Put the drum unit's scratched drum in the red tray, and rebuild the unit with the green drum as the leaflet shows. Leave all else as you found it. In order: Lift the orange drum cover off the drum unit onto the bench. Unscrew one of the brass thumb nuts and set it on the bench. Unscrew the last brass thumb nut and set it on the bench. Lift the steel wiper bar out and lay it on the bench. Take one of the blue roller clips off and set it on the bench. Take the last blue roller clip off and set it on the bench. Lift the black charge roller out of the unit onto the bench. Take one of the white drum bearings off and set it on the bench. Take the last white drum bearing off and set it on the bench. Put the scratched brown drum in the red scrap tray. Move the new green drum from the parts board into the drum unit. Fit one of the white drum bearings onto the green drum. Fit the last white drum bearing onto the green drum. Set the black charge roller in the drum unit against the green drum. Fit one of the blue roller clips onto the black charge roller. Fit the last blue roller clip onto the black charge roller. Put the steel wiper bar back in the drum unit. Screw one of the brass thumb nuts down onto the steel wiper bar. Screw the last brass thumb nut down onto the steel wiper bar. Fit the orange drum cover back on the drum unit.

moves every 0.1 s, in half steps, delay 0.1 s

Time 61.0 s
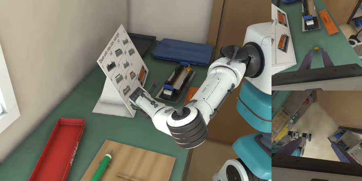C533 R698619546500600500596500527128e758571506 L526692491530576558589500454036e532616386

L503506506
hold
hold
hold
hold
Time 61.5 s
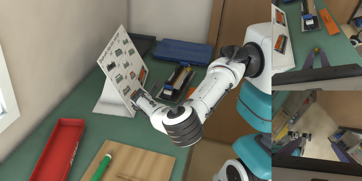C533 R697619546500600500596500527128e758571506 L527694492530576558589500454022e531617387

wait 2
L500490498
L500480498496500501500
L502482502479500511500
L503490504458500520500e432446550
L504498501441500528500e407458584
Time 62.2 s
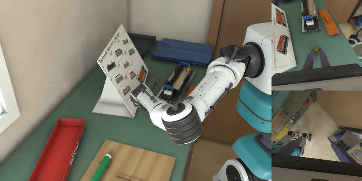C533 R697619546500600500596500527128e758571506 L527691492527580553589500454022e528613388

L500500498432500534500
L496502499430500536500
L494502499432500536500
L495502497432498536500
L497500494430498534500
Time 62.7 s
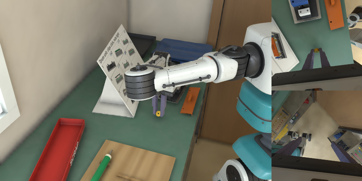C533 R697619546500600500596500527128e758571506 L526691492499600497588500453022e503606425

L497500496432500534500e499506706
L500502498432500534500
L500502502447500528500
L504508501472502514500
L500512498493502505500
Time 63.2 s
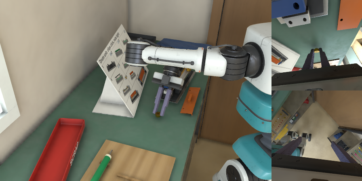C533 R698619546500600500596500527128e758571506 L526691491470576442589500455022e504610476

L500514498
L500512500
L500506502500500500500
hold
hold
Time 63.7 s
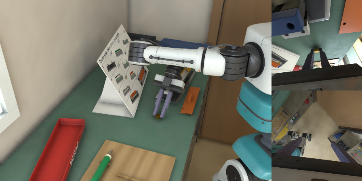C533 R698619546500600500596500527128e758571506 L526694491468573439589501454022e506612479

L500504500502500498514
hold
hold
hold
hold
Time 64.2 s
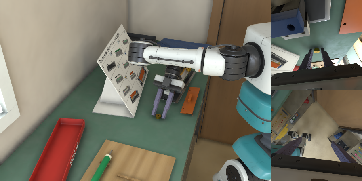C533 R697619546500600500596500527128e758571506 L526694491469573439589500454036e506612479

hold
L500486500e500488502
L500468502e498472500
Re500498500 L501440504500502498500e495460493
Re500500500 L503420508501508494500e494446489
L516420526502516484500e502444502
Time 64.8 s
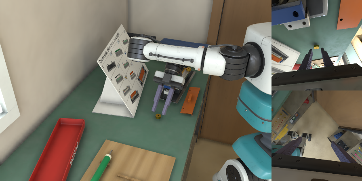C533 R697619546500600500596500527128e758571506 L526687492469573440588500453036e505606478

L530436552503524475497e511446519
L541464579503534467500e522464541
L550488594505540463500e525480547
L553500602509546460500
L555504605513552460500
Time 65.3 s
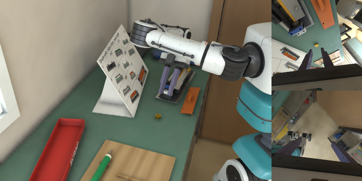C533 R698619546500600500596500527128e758571506 L535673507474582450571481432035e509595485

L555506605514558460500
L555506605517560461500
L555504605519562465500
L555504605520562469500e527504537
L555504605520562473500e529502536
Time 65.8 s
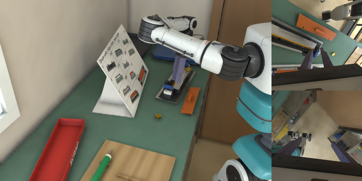C533 R697619546500600500596500527128e758571506 L550674536485595472517474405033e516596496

L556504607521560475500
L555504605521554479500
L553504602520548485500
L547504592517540490500
L539510575513528492500
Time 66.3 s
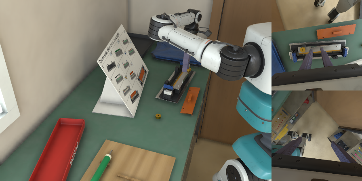C533 R697619546500600500596500527128e758571506 L566675564497600493462492408033e526599507

L523514547509516495500
L509518521506508497500
L503512508504502499500
hold
hold
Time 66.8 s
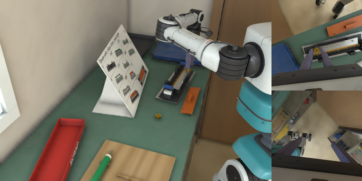C533 R697619546500600500596500527128e758571506 L572678575500600500448500414033e532602512

hold
L496508501
L496514503
L498522502e502504502
L500524502
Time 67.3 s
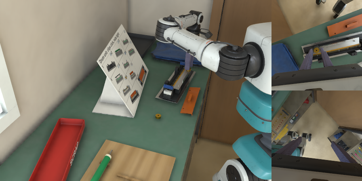C533 R697619546500600500596500527128e758571506 L571680575500600500449500414033e531603512

L498518500
L498510500
hold
hold
L500500500500500500467
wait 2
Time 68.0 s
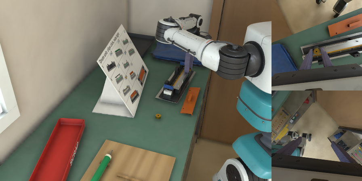C533 R697619546500600500596500527128e758571506 L571683575500600500449500414033e532604512

hold
hold
hold
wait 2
L500500498500456500500
L500500498500412500500
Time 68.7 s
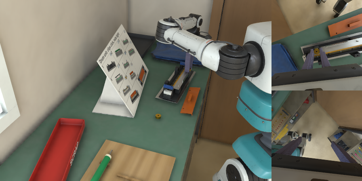C533 R697619546500600500596500527128e758571506 L571683575500600500452500412023e532604512

Re500500498 L500500500500396500500e502494502
L500500500500396500500
L500500500500394500500
L500500502500394500500e505494503
L500500502500394500500
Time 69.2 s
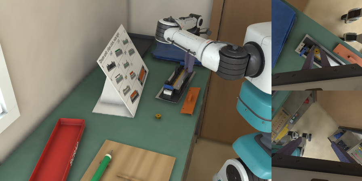C533 R697619546500600500596500527128e758571506 L571683575500600500546500411023e532604512

L500500502500394500500
L501500504500394500500
L499500504500394500500e505494503
L499500504500394500500
L499500504502394500500
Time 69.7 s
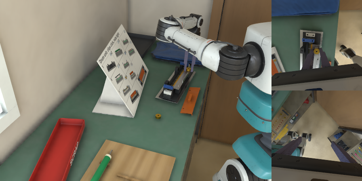C533 R698619546500600500596500527128e758571506 L571683575500600499599500489023e532603512

L497500505502394500500e500492500
L497500505502394502500
L497500505500394502500
L495500505500394500500
L494500503500394500500e502492502
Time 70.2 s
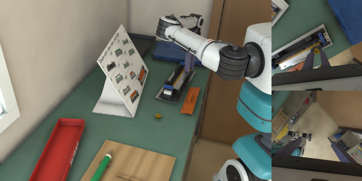C533 R698619546500600500596500527128e758571506 L572683575500600499563500577023e533602513

L494500503500394502500
L494500503500394502500
L494500501500394502500
L494500501500394502500e500488498
L494500501500400502510
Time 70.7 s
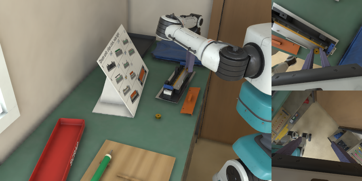C533 R698619546500600500596500527128e758571506 L572683575501600500470500595023e533601513

L494500499500432502500
L494500499500466502500
hold
hold
hold
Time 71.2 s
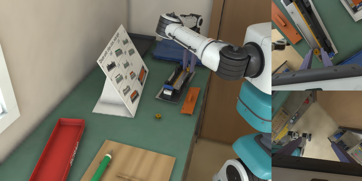C533 R697619546500600500596500527128e758571506 L571683575500600500432500574033e533599512

hold
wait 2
L500500500500544500500
L500500500500590500500
L500500500500608500500e500500500
L500500500498608500500
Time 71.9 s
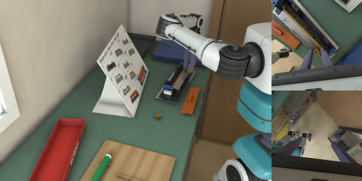C533 R697619546500600500596500527128e758571506 L571683575500600500460500592033e532600512

L500500500500608500500
L500500500500608500500
L500500500500608500500e500500500
L500500500500608500500
L500500500500608500500
